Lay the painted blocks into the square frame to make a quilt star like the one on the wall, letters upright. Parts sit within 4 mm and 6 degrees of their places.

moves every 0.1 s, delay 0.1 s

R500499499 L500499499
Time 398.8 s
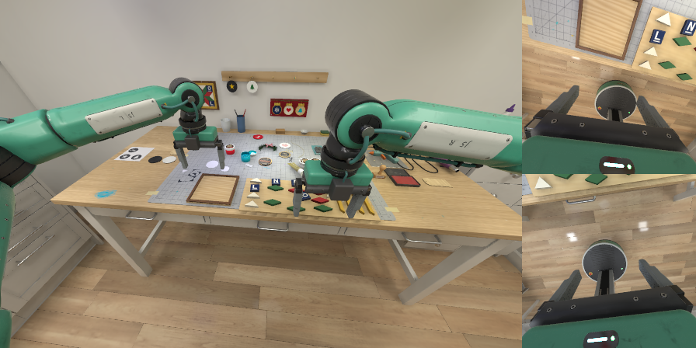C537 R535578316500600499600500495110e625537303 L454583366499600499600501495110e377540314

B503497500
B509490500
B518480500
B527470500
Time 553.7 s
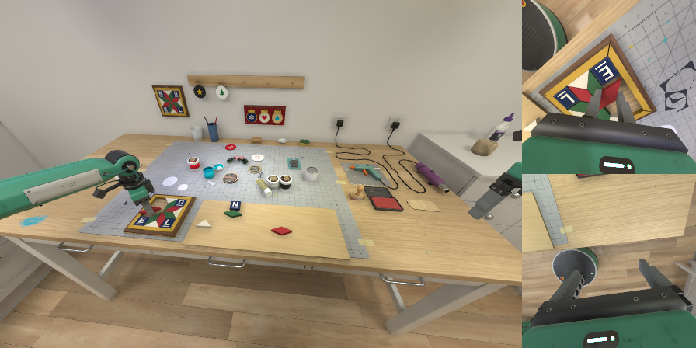C537 R634578311500600499600500495110e661559230 L391632364500600499438501579028e348560284

hold
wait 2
L502499499
hold
hold
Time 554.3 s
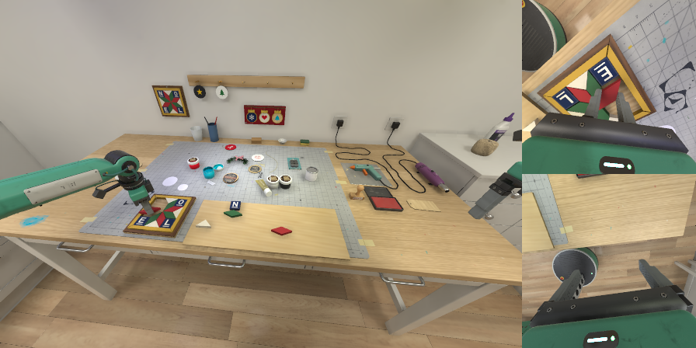C537 R634578311500600499600500495110e661559230 L392632365500600499439501579028e348560284

hold
L500501499
L500503498
L499504498
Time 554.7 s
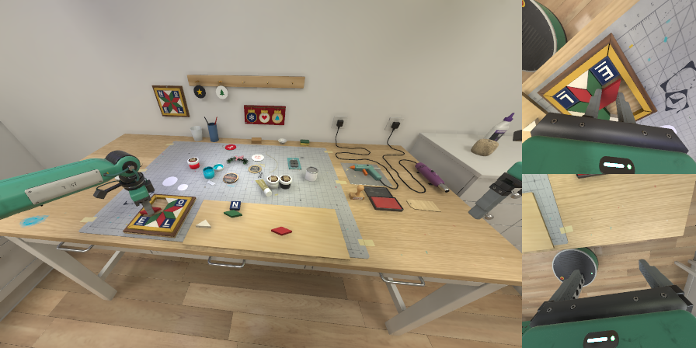C537 R634578311500600499600500495110e661559230 L392633364500600499439501579028e348560284

L499504499501500500500
L500505499
L500505499
L499504499
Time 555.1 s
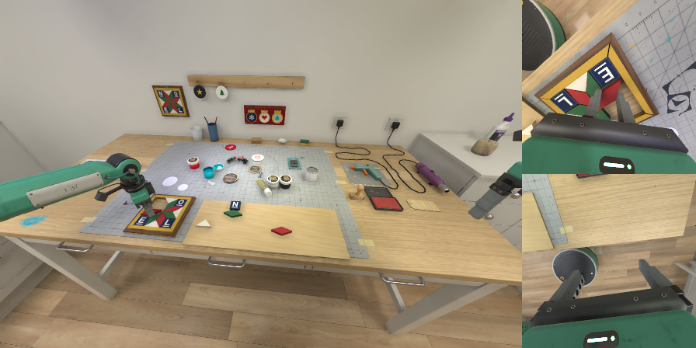C537 R634578311500600499600500495110e661559231 L392635364500600499439500579028e348561284

L499502499
L499501498
L499500498
hold
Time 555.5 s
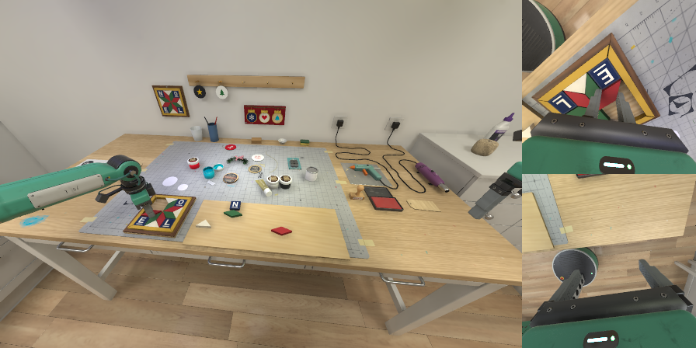C537 R634578311500600499600500495110e661559231 L391636364500600499439500579028e348561284

hold
L499499499500500500510
L499499499500500500508
hold
hold
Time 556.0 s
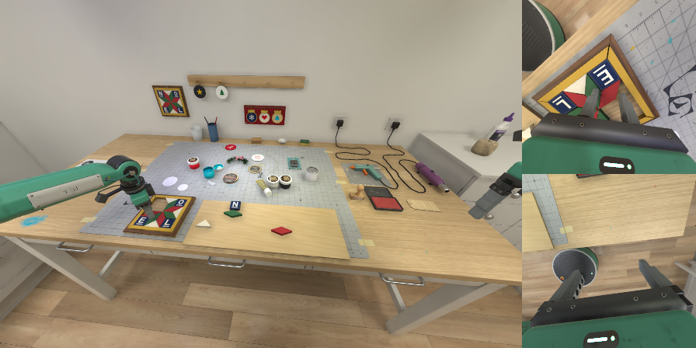C537 R634578311500600499600500495110e661559230 L391636364500600499439500579036e348561284

L501497499
L501492499
L505486498500502500500
L514480496500506500500
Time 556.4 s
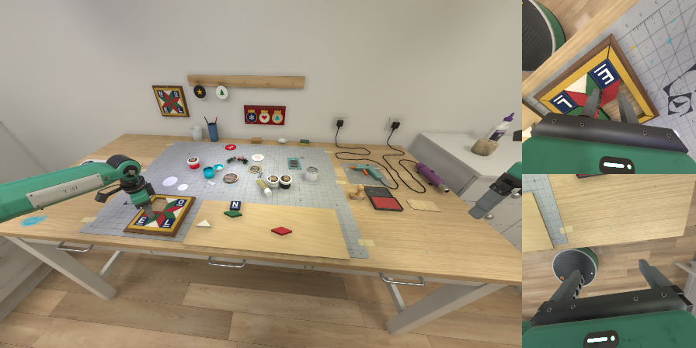C537 R634578311500600499600500495110e661559230 L392634364500600499439500579036e347561283

L528478494500511500500
L543482491500517500500
L555489488500521500500e514494523
L562497487500524500500e517494527
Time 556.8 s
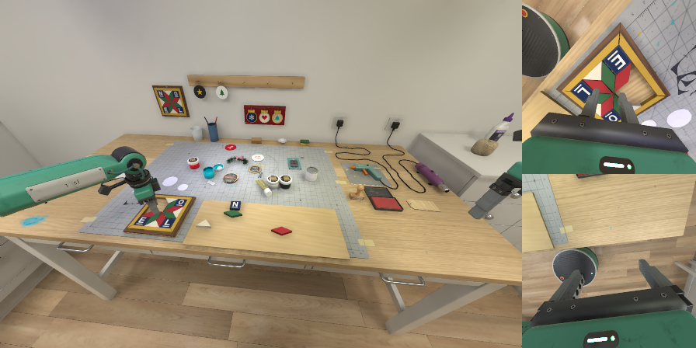C537 R634578311500600499600500495110e661559231 L406626361500600500456500590036e351558289

L565504487500525500500
L564509487500525500500
L558511488500523499500
L548512489500519499500
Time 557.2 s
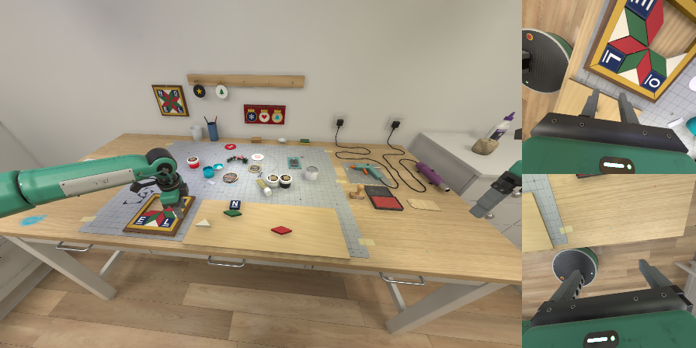C537 R634577311500600499600500495110e660559231 L433628355499600500491500600036e360558302

L534510492500513499500
L519507495500507500500
L508505497500503500500
hold
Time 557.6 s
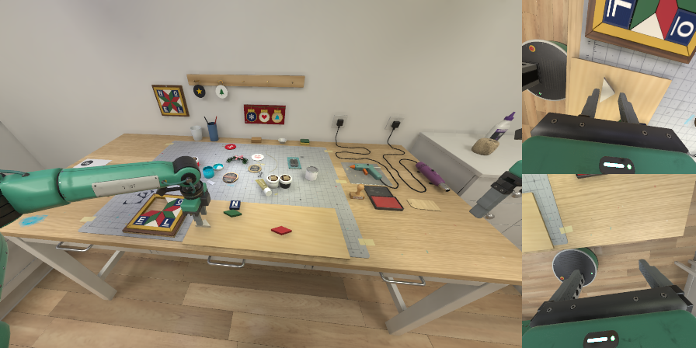C537 R634577311499600499600500495110e660559231 L446632352499600500508501600036e366560308

hold
hold
hold
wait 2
L498499500
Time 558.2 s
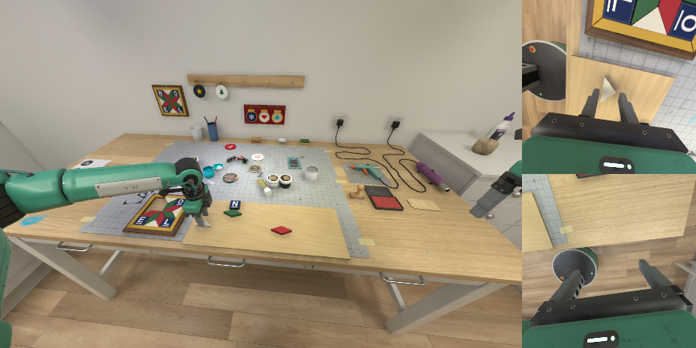C537 R634577311499600499600500495110e660559231 L447632352499600499508501600036e366560308

hold
hold
L499500499
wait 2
L499503499
L499508499
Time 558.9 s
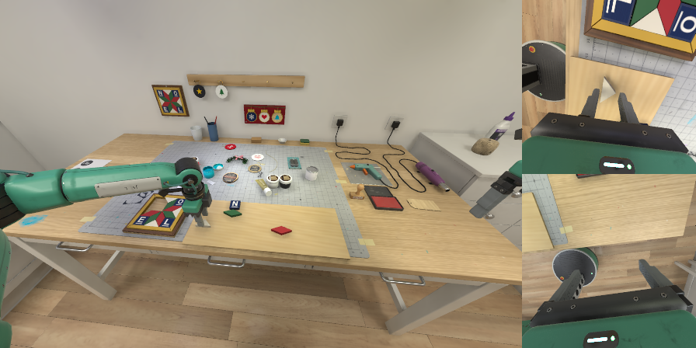C537 R634577311499600499600500495110e660559231 L446632353499600500508501600036e366560308

L499509499e502501502
L499508499
hold
hold
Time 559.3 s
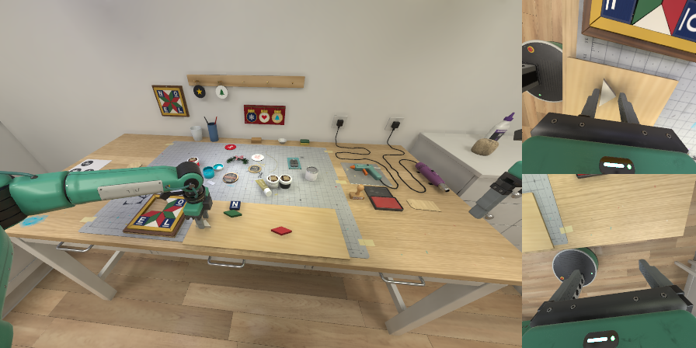C537 R634578311499600499600500495110e660559230 L446637353499600499508501600036e366561309

L500499499500500500487
hold
L499500499
hold
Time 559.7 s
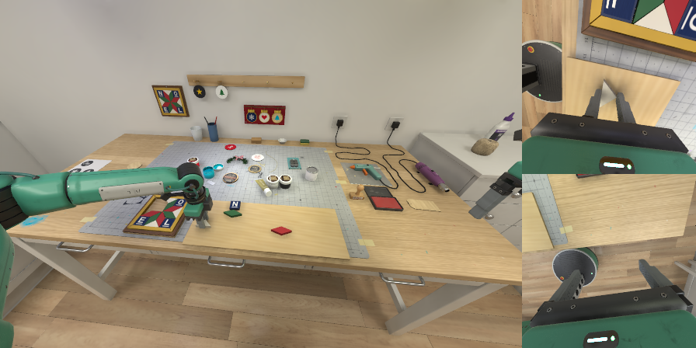C537 R634578311499600499600500495110e660559231 L446637353499600499508501600028e366561309

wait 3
L499494499
L499487499500501499500
L497480500500502499500
L493476500500504500500
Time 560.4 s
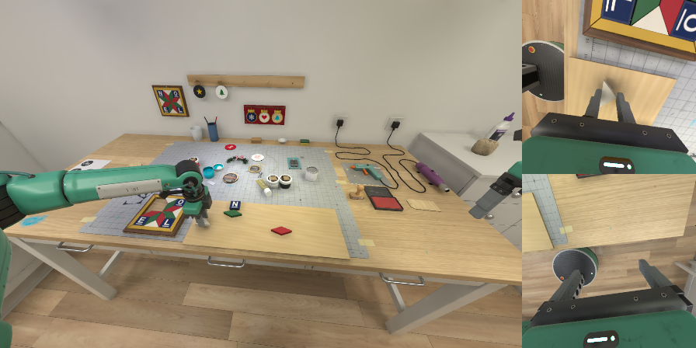C537 R634578311499600499600500495110e660559230 L446632353500600499510501600028e366560308

L484478503500512500500
L473483506500520500500
L461491510500529500500
L453497512500536500500e481498478
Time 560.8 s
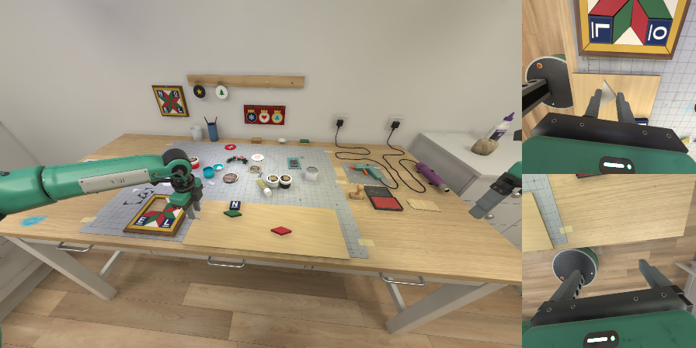C537 R634578311499600499600501495110e660559231 L435625356500600499537501593028e360557302

L448500513500539500500e483497478
L447500513501540500500
L448501513500541501500
L447502514500542501500
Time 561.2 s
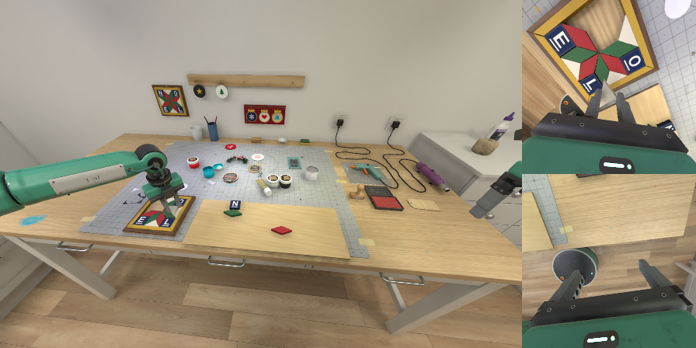C537 R634577311500600499600500495110e661559231 L410625363500600499587501549028e353557292

L449507513500540500500
L451509512501538500500
L458510510501533501500
L468510507500526501500e498500496
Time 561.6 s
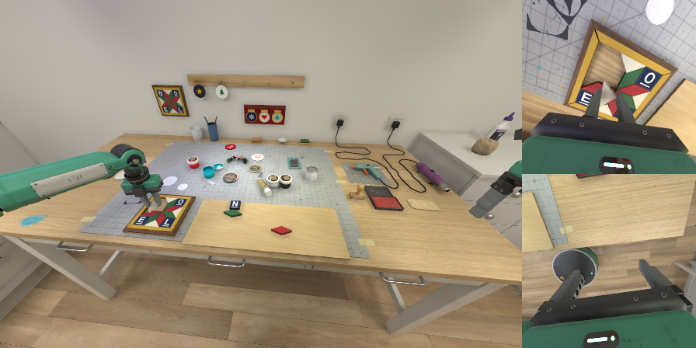C537 R634577311500600499600500495110e661559231 L393629368500600499600500504028e349559286

L481507505500516501500
L491504502501508500500
L497502500
L499500499500501500500
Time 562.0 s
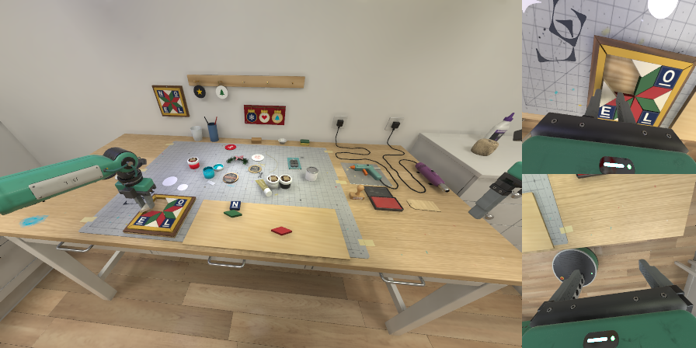C537 R634578311500600499600500495110e661559230 L387632369500600499599500488028e349560286

hold
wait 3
L501499499
hold
hold
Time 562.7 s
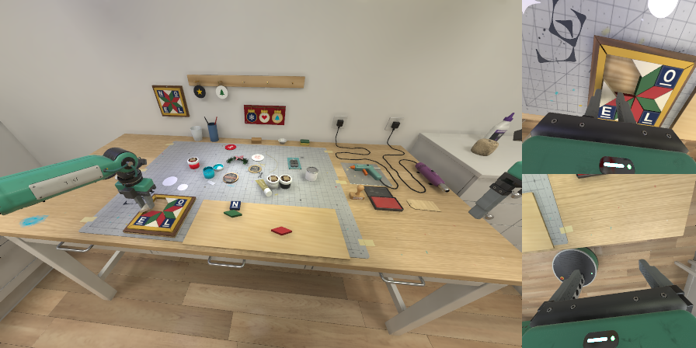C537 R634578311500600499600500495110e661559231 L387632369500600499599500488028e349560286

hold
L500503500
L500506500
L500508500
L500507499
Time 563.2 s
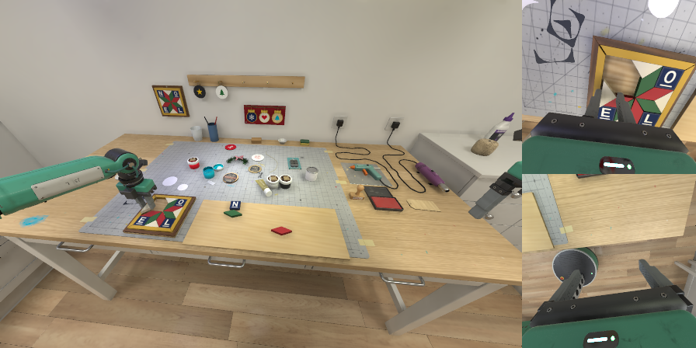C537 R634578311500600499600500495110e661559231 L387634370500600499599500488028e349561287

L499504497
L498502496
L497500496
L498500497
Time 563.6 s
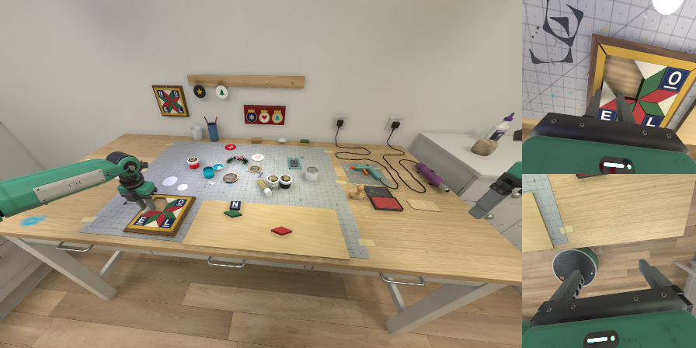C537 R634578311500600499600500495110e661559231 L387636369499600499599500488028e349561286

L499499498
hold
hold
L500499499500500500510
L500499499500500500508
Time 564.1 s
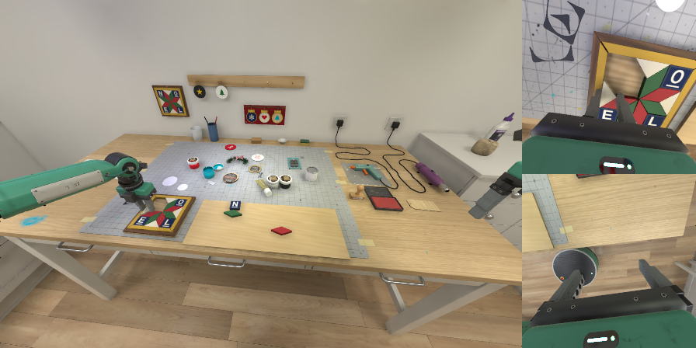C537 R634578311500600499600500495110e661559231 L387636368499600499599500488028e349561286

hold
hold
L500498499
L500494499
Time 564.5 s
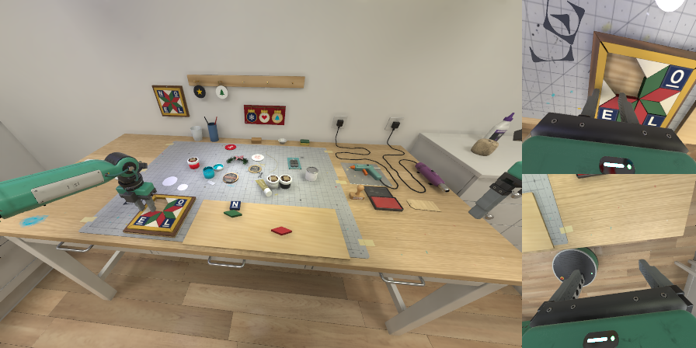C537 R634578311500600499600500495110e661559231 L387636368499600499599500488036e349561286

L502488499500500500513
L511482500
L522478501
L538480502500499500500
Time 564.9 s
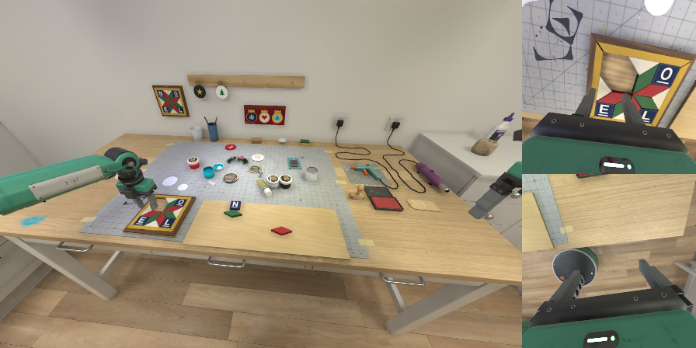C537 R634577311500600499600500495110e661559231 L391629369499600499599500488049e350559287

L552485504
L562492505500499500500e522493532
L566497505500498500500
L568499504
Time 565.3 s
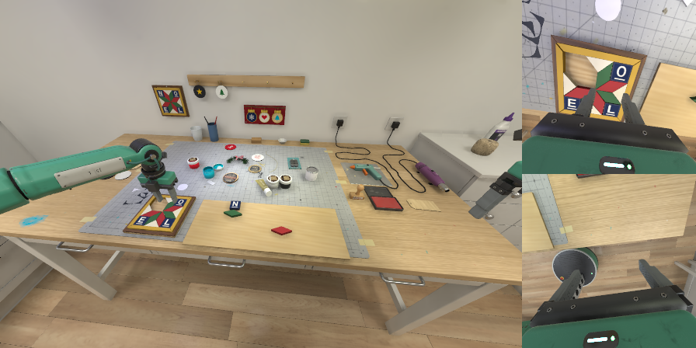C537 R634577311500600499600500495110e661559231 L417625371499600499600501490049e358556299

L569499504500499500500
L567501504500499499500
L567504505500498499500
L566508505e545502535
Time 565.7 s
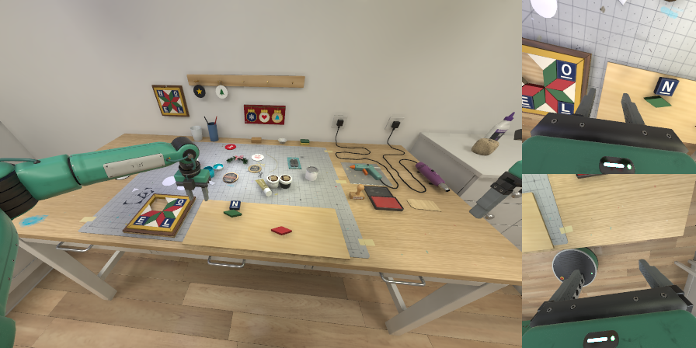C537 R634577311500600499600500495110e660559231 L446626373499600499600501493049e374557315

L564511504501499500500
L553512503501499500500
L541511502
L524508502
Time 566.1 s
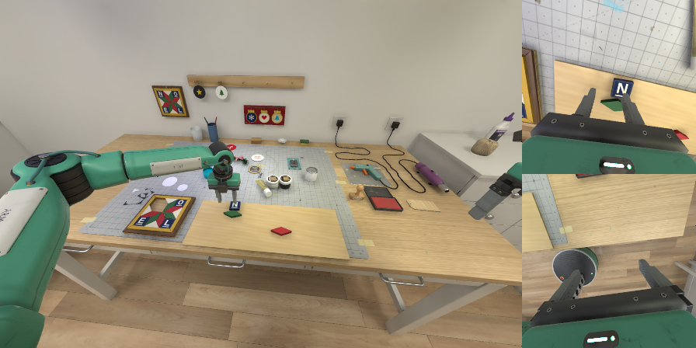C537 R634578311499600499600500495110e660559230 L471632374499600499600501494049e391560326

L511505500
L502503499
hold
hold
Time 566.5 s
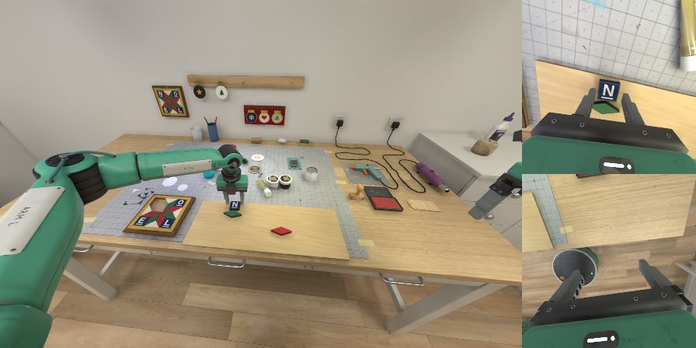C537 R634578311500600499600500495110e660559230 L473634374499600499600501494049e394561327

hold
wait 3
L498499499
hold
hold
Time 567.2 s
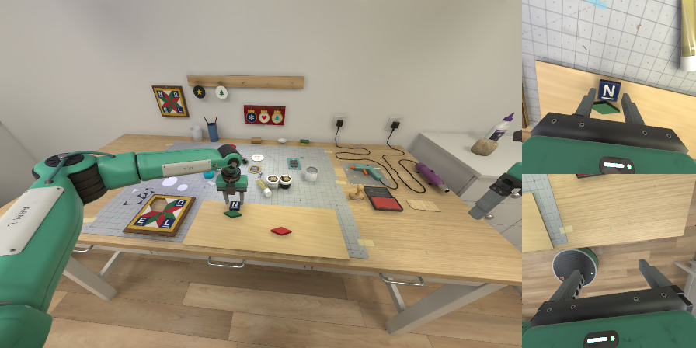C537 R634578311499600499600500495110e660559230 L473633374499600499600501494049e394561327

hold
L499503499
L499508499
L499509499
L499507500
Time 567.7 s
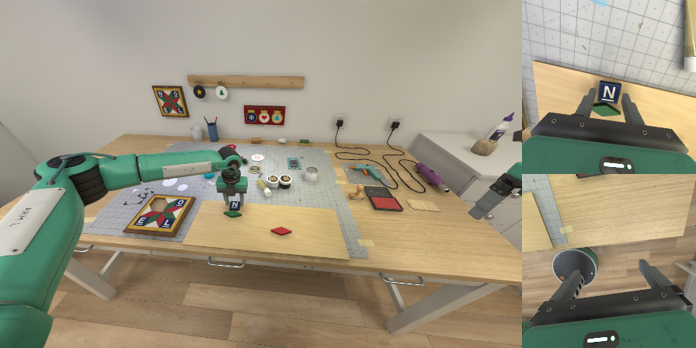C537 R634578311499600499600500495110e660559230 L473636374499600499600501494049e394563327

hold
L499501499
L499500499500499500487
hold
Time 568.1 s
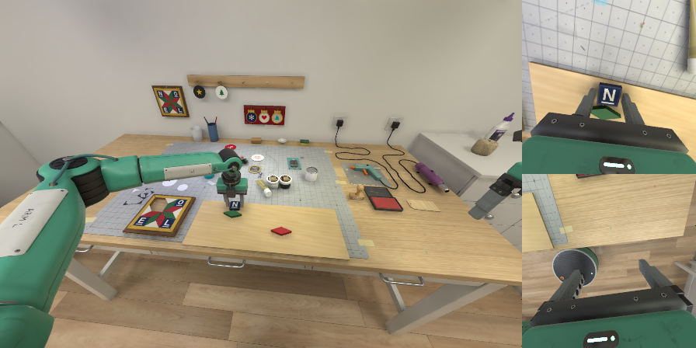C537 R634578311499600499600500495110e660559230 L473638375499600499600501495041e394563327

hold
hold
L499499499500500499495
hold
hold
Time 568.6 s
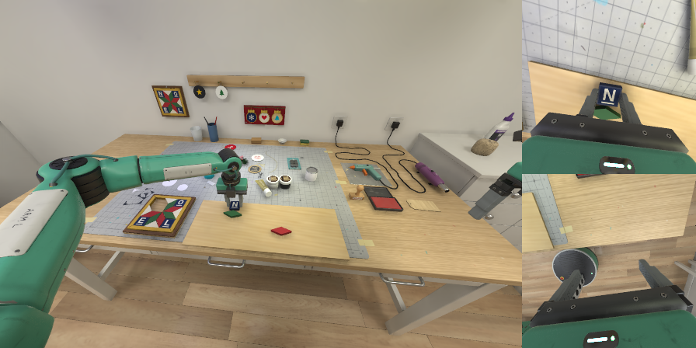C537 R634578311499600499600500495110e660559230 L473637375500600499600500495041e394564327

L499493499
L498486499
L496479499
L492476499
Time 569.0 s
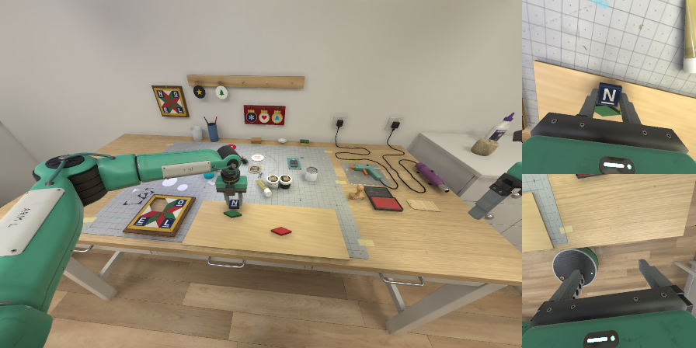C537 R634578311499600499600500495110e660559230 L472632374500600499600500495041e393561327

L481479500500501500500
L469484501
L455490502500501500500e471493483
L445496502500501500500e468496480
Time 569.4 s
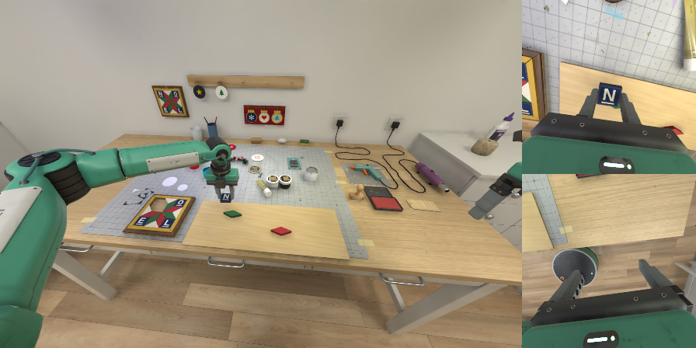C537 R634578311499600499600501495110e660559230 L460625375500600499600500493041e384557322

L439499503500502500500e465499476
Re500500502 L438500503
L438500503500501501500
L439500502500501501500
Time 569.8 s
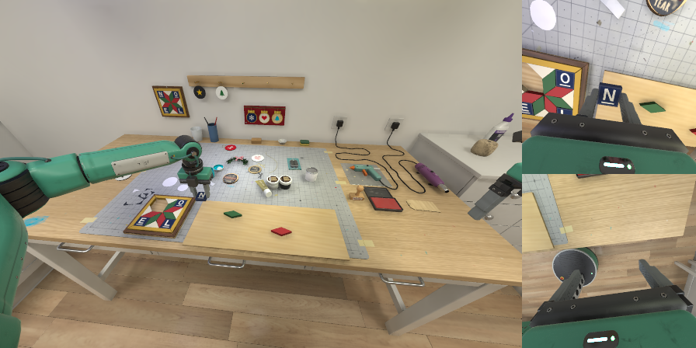C537 R634578311499600499600500495110e661559230 L434626377500600499600500491041e369558311

L439500503500502500500e475499475
L437504503e479501478
L439507503500501500500e483503481
L442509503500501501500e485506482
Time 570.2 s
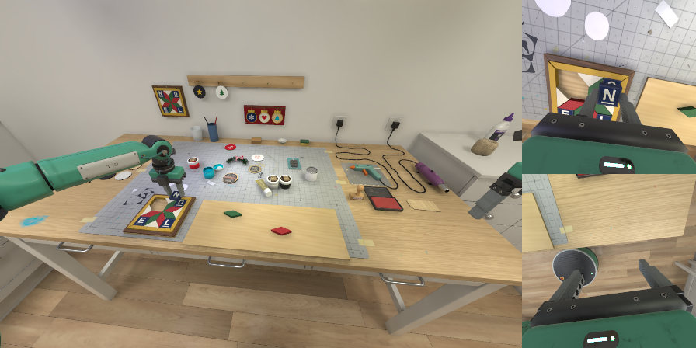C537 R634578311500600499600500495110e661559230 L407627379500600499599500489041e359558301

L451510503e490504487
L463510502500501500500
L477507500
L489505499
